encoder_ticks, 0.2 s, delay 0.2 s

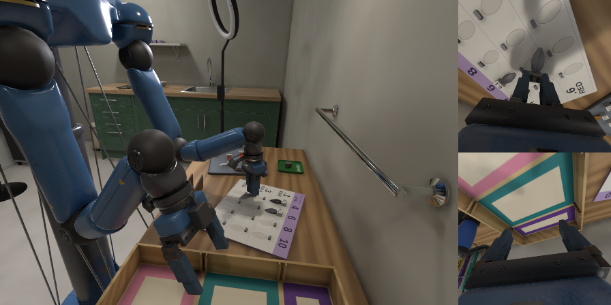R joints 14 5 137 0 -114 0, 462 -316 189, 44 -12 -89, 26 97 0, 94. L joints -12 17 100 0 -114 42, 525 125 74, 5 -1 -100, -51 86 -3, 25. Torso joints 638. Base. Camera 539 -617 540, -13 91 -39, 99 15 2
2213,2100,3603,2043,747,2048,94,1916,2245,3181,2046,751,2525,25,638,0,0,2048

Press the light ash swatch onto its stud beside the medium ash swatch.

2213,2100,3604,2043,747,2048,94,1835,2414,2898,2049,835,2195,12,638,0,0,2048
